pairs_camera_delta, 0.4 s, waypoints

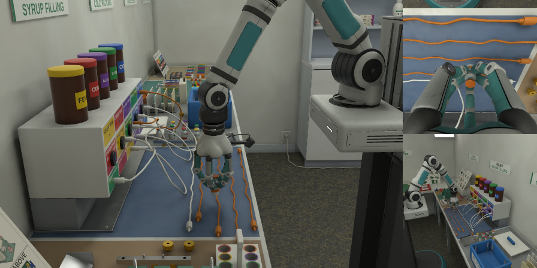R 37 135 1143, 3 94 33, -82 21 -53, 18, tips 0 -16 147, 17 -6 146, 11 15 146, -10 14 147, -15 -5 147. Base. Camera 1375, -2 -94 -33

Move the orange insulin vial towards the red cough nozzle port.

position x=-74 y=+11 z=-18 rotation rx=-0.5 ry=+0.0 rz=+0.1 grip=-15 thumb thumb_x=+0 thumb_y=+5 thumb_z=-2 index index_x=-5 index_y=+2 index_z=-2 middle middle_x=-5 middle_y=-5 middle_z=-4 ring ring_x=+4 ring_y=-6 ring_z=-3 little little_x=+7 little_y=+3 little_z=-4 | base forward=+0 left=+0 turn_left=+0.0
